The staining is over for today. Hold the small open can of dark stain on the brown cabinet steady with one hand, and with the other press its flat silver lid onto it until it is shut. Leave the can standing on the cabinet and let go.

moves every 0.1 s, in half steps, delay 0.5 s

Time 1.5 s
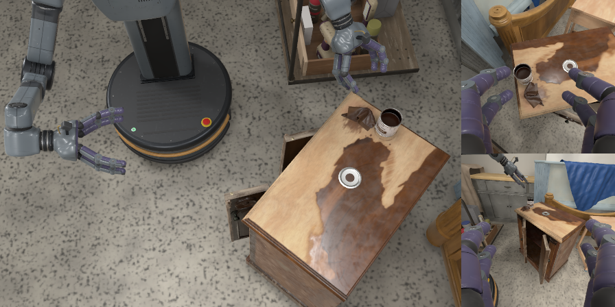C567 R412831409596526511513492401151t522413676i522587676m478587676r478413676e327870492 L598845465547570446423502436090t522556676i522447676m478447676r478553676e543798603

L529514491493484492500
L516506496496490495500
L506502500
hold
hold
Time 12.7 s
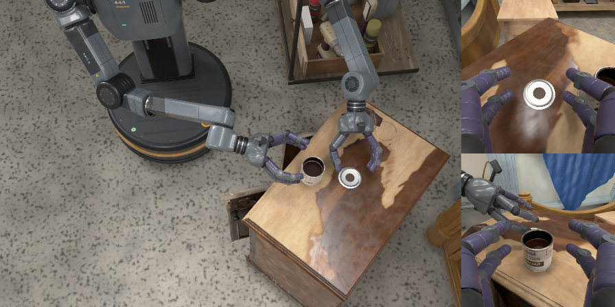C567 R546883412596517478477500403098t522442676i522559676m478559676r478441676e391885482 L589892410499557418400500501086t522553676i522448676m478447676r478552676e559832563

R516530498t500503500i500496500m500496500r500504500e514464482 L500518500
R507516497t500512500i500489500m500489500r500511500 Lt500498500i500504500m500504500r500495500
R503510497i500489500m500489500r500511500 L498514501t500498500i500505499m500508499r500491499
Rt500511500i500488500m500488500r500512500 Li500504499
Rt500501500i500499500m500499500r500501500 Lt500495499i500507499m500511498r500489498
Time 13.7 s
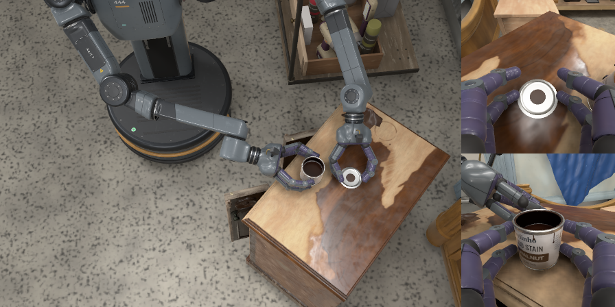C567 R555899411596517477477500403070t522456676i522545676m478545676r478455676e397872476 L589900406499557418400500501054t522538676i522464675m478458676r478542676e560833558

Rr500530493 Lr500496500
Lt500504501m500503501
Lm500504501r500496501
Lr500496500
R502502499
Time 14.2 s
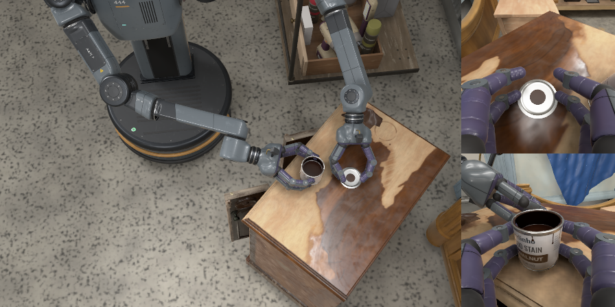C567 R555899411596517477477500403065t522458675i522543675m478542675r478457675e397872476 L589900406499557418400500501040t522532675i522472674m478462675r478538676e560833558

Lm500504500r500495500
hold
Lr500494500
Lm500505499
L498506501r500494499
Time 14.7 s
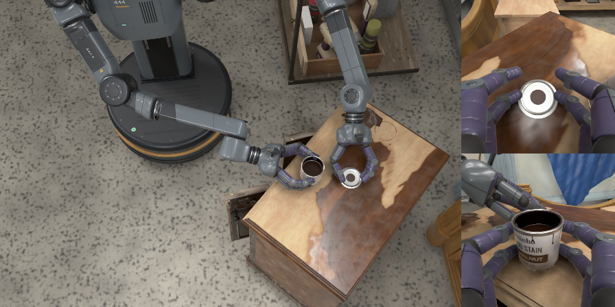C567 R555899411596517478477500403065t522458675i522543675m478542675r478457675e397872476 L589900406499557418400500501052t522536676i522464676m478463676r478538676e560833558

L498488501
L498460501r500494499
L497426499m500506499r500493499
L495414504
L488414509
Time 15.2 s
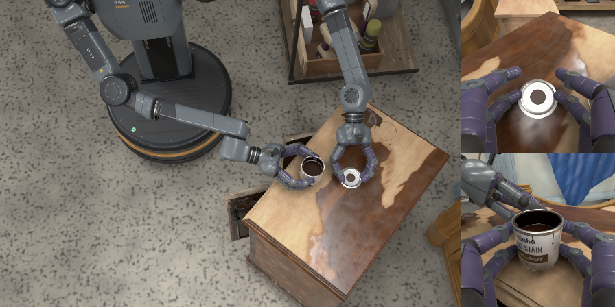C567 R555899411596517478477500403065t522458675i522543675m478542675r478457675e397872476 L589900406499557418400500501052t522536676i522464676m478462676r478538676e560833558

L471422520503504501500m500507499
L450438537504506500500r500493498e491502542
L434458550504508500500
L421480557506510500500
L418496558506510500500m500508498r500493498
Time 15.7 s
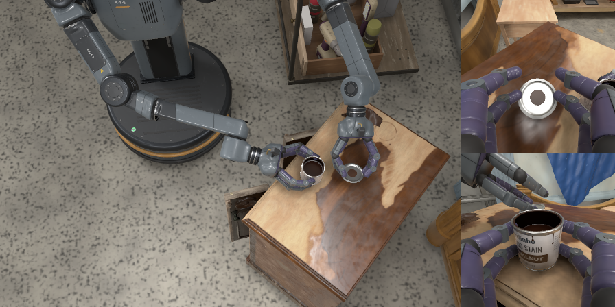C567 R555899411596517478477500403065t522458675i522543675m478542675r478457675e397872476 L588885406499557418400500501052t522536676i522464676m478462676r478537676e559831562

L422498554504510500500r500492498
L434500545505510502500
L452500532505508502500m500509498
L471502520
Le498506505
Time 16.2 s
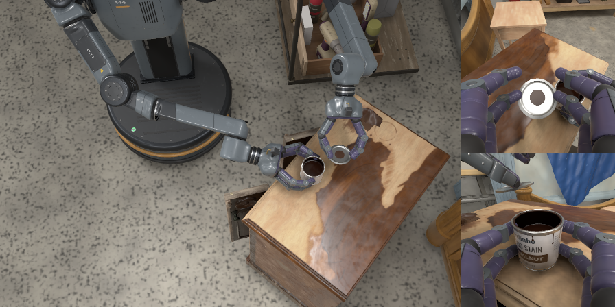C567 R555899411596517478477500403065t522458675i522543675m478542675r478457675e397872476 L572872418495560420400501507052t522536676i522464676m478462677r478537676e556831577

Lr500491498
L499500498m500510498
hold
hold
R500502500 L498504484m500511497r500490498
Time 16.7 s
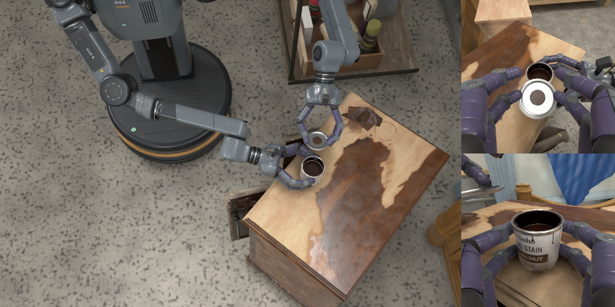C567 R555899411596517478477500403065t522458675i522543675m478542675r478457675e397872476 L559872428491562422401500512052t522536676i522464676m478462676r478537676e553831585

L496506467
L493510449
L492512441
L490512437m500512497r500489498
L492512441
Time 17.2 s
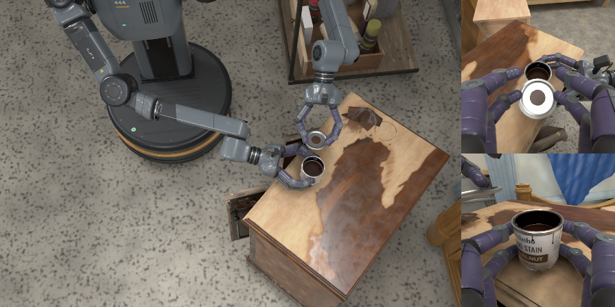C567 R555899411596517478477500403065t522458675i522543675m478542675r478457675e397872476 L559872428490562423401500512052t522536676i522464676m478462676r478537676e554831583

L495516459
L498520479r500488498
L500520494
L499516498m500512498
L497516499r500487497
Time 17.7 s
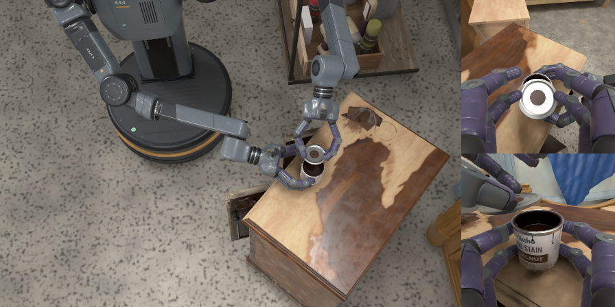C567 R555899411596517478477500403065t522458675i522543675m478542675r478457675e397872476 L557875413490563423401499513052t522536676i522464676m478463676r478538676e558830568

L499514498
L499516498m500513497
L499522498
L499526498r500487497
L499528498m500514498
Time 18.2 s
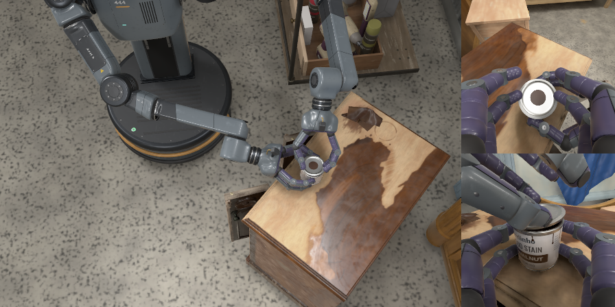C567 R555899411596517478477500403065t522458675i522543675m478542675r478457675e397872476 L556880408490562423401500512052t522536676i522464676m478463676r478537676e559830565

L499528498
L499526498r500486498
L499518498
L500508500m500515498
L499498503
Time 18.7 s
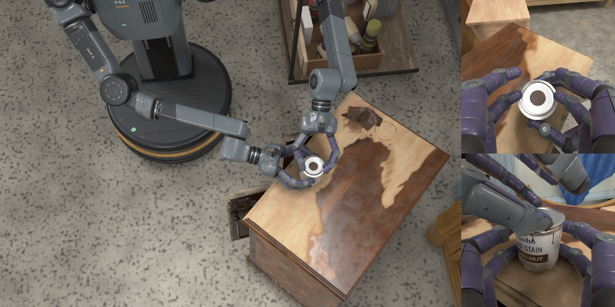C567 R555899411596517477477500403065t522458675i522543675m478542675r478457675e397872476 L556881408490562422401500512052t522536676i522464676m478463675r478537676e559830565

L499490503r500485497
L498490501
Lm500516497r500486497
Lm500516496
hold
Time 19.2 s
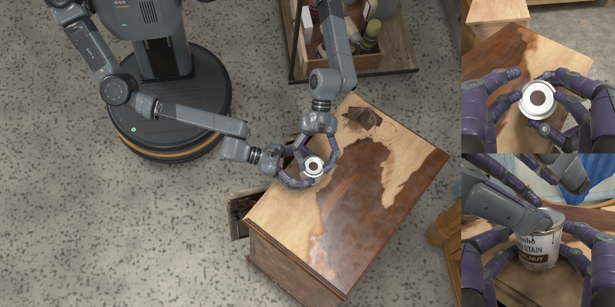C567 R555899411596517478477500403065t522458675i522543675m478542675r478457675e397873476 L556881408490563423401500512052t522536676i522464676m478463676r478537676e559830565

Rt500514497i500478495m500478495r500523495 Lt500504500i500496500m500511496r500504500
Rt500505499i500492499m500492499r500508499 L501506502t500512500i500488500m500483501r500522502
Rt500499500i500501500m500501500r500499500 L502510499t500520500i500480500m500468503r500531502
Rt500498500i500502500m500502500r500498500 L502508499t500517500i500482500m500470502r500526501
Rt500497500i500503500m500503500r500497500 L500504500r500515500
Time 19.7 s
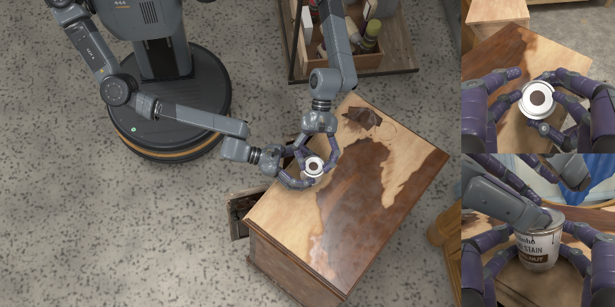C567 R555899411596517478477500403065t522458675i522543675m478542675r478457675e397872476 L556880408490562422401500512052t522536676i522464676m478470675r478526674e559830565

Rt500496500i500503500m500504500r500496500
R498498501t500488500i500511500m500512500r500488500 Lm500497500
R484494504t500484500i500515500m500516500r500485500
R467492509i500513500
R447488512t500494500m500507500
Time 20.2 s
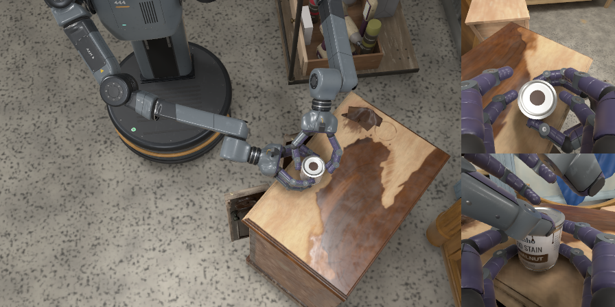C567 R555899411596517478477500403070t522456675i522545676m478544675r478455676e397872476 L556881408490562423401500512091t522556676i522445676m478447676r478554676e559830565

R429484517 L498502501
R417480520 L500518504497500499500
R414480521e411546509 L501536508494500500500
R417482520 L503550512492500501500
R427484518 L503554514492500501500e495510515
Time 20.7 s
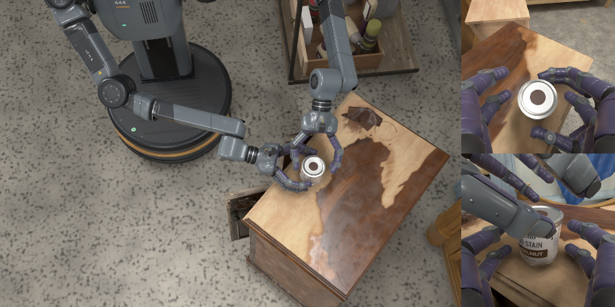C567 R550899412596518478477500403101t522439675i522560676m478560675r478440676e390881478 L556881408490563423401500512095t522557676i522443676m478443676r478557676e559830565

R448486514 L501550513492500501500e496512512
R466492511 L502538510494500500500t500495500i500505500m500504500r500496500e495510510
R483494505 L500524506t500488500i500512500m500512500r500488500
L499512503498500501500t500488500i500512500m500512500r500488500
L497506499t500489500i500512500m500512500r500488500
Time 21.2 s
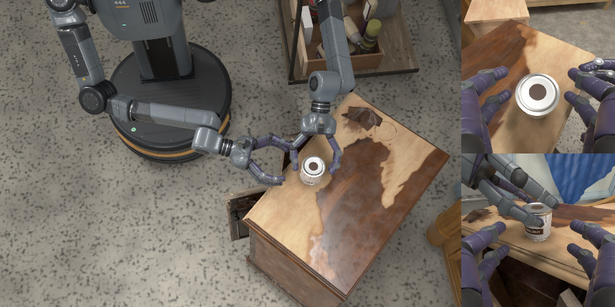C567 R528894417596518477477500403103t522439675i522561676m478561676r478439676e368894482 L556889410490559420401500513095t522557676i522443676m478443676r478557676e558831567

Lt500499500i500503500m500503500r500497500
Lt500491498i500513498m500513498r500487498
Lt500495500i500505500m500505500r500495500
Lt500500501i500500501m500499500r500501500
Lt500493499i500511498m500512498r500488498
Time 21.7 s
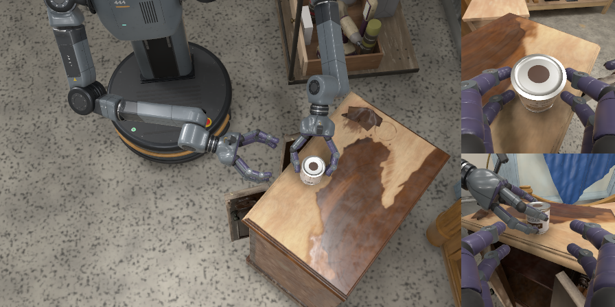C567 R521892418596517477477500403103t522439675i522561676m478561676r478439676e363895482 L557897412489556418401500513073t522546676i522453676m478453676r478547676e558833568

Lt500484497i500524495m500524495r500476495
Lt500478494i500533491m500533491r500467491
Li500531492m500531492
Lt500481496i500529493m500529493r500471493
L500500500t500483496i500527494m500527494r500473494
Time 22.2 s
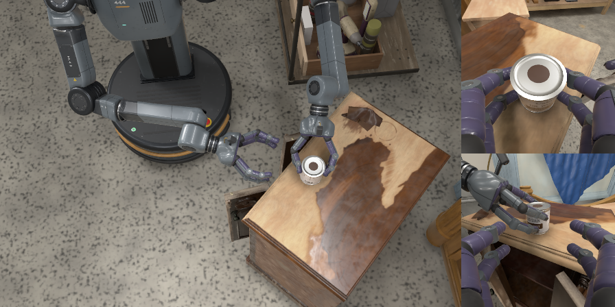C567 R522892418596517478477500403103t522439675i522561676m478561676r478439676e363895482 L557897412489556418401500513066t522543676i522457676m478457676r478543676e558832568

R498498501 Lt500484496i500525494m500526494r500475494
Lt500485497i500524495m500524495r500476495
hold
hold
L500484500t499486497i500523495m500523495r500477495
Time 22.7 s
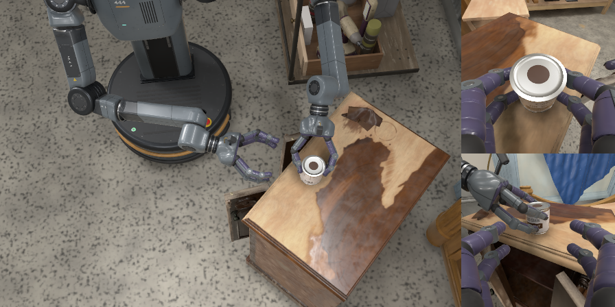C567 R522892418596517478477500403103t522439675i522561676m478561676r478439676e363895482 L557897412489556418401500513061t523540675i522459675m478459675r478541675e558832568

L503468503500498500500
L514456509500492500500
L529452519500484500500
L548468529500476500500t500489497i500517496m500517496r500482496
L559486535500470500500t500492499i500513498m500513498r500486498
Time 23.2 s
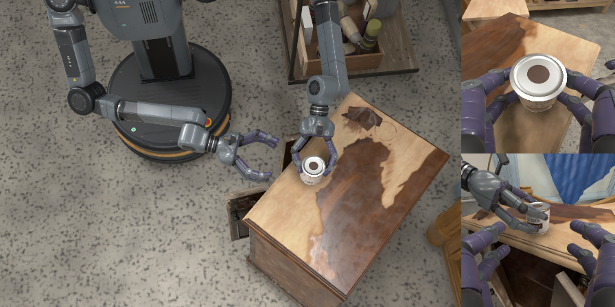C567 R521892418596517478477500403103t522439675i522561676m478561676r478439676e363895482 L557897412489556418401500513061t523540676i522459676m478459675r478541675e558832569

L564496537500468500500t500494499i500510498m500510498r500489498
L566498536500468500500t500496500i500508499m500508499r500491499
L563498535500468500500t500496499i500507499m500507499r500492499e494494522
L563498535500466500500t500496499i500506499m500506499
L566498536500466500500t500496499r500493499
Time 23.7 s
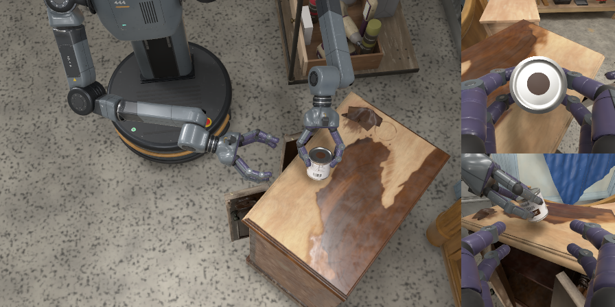C567 R521892418596517478477500403103t522439675i522561676m478561676r478439676e363895482 L565888417501556417400500498056t522538675i522462675m478462675r478539675e557829576

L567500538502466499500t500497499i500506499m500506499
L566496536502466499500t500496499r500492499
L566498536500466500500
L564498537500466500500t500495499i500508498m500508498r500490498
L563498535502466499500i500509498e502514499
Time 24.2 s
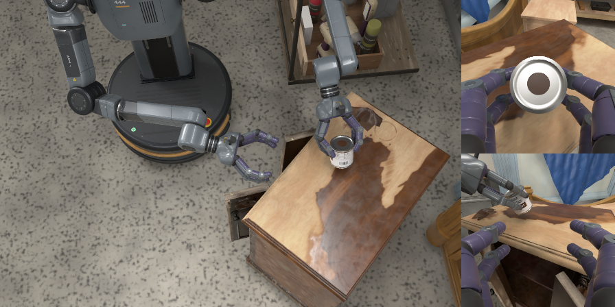C567 R521892418596517478477500403103t522439675i522561676m478561676r478439676e362895482 L584888427527556421405500468058t522539675i522462675m478461675r478539676e555826582

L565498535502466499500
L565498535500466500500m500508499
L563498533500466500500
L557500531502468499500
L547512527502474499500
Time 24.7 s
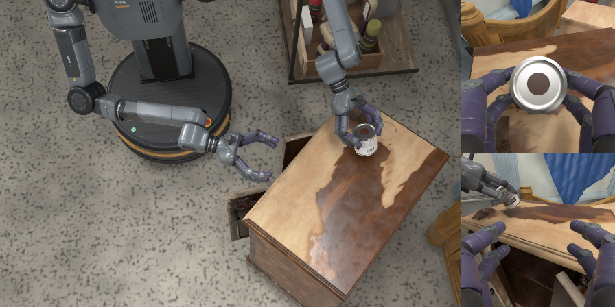C567 R521892418596517478477500403103t522439675i522561676m478561676r478439676e362895482 L603887437549556433420500440058t522539675i522462675m478461675r478539676e554827583

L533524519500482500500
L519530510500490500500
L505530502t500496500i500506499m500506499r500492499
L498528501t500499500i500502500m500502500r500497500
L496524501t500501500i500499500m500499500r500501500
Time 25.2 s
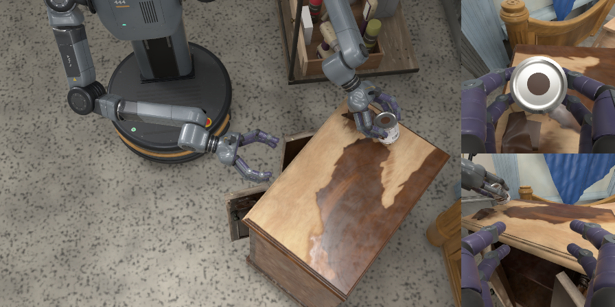C567 R521892418596517478477500403103t522439675i522561676m478561676r478439676e363895482 L621888447567556451441500419058t522539675i522462675m478461675r478539676e555828580

L497522503t500502500i500498500m500498500r500502500
Lt500502500i500498500m500496500r500504500
Lt500503500i500497500m500495500r500505500
Lt500512500i500487500m500487500r500512500
Lt499523499i500476499m500480500r500519500
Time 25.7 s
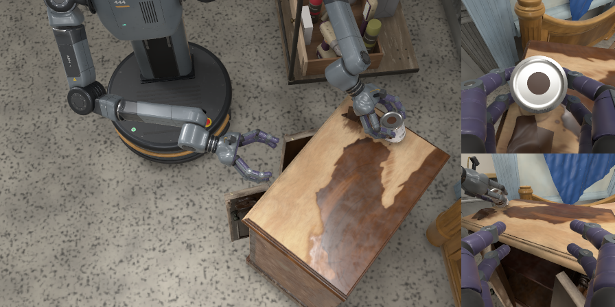C567 R521892418596517478477500403103t522439675i522561676m478561676r478439676e363895482 L625895449570556455446499416060t523540676i522461675m478461675r478539676e556828578

Lt499520500i500478500m500481500r500519500
Lt500510500i500489500m500488500r500512500
Lt500501500
Lt500498500
L493490505i500501500
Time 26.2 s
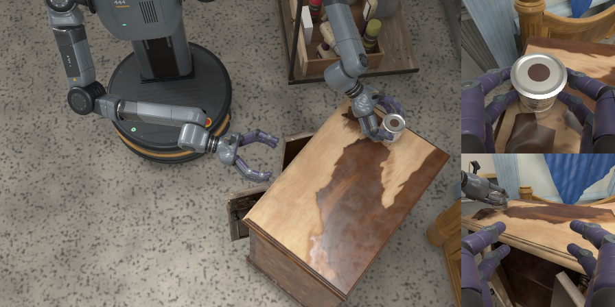C567 R521892418596517478477500403103t522439675i522561676m478561676r478439676e363895482 L625897449570556456447500416072t523546676i522455676m478455675r478545676e556828577

L483480511e495504519
L471468518e487504533
L462458524
L460448524
L460440524
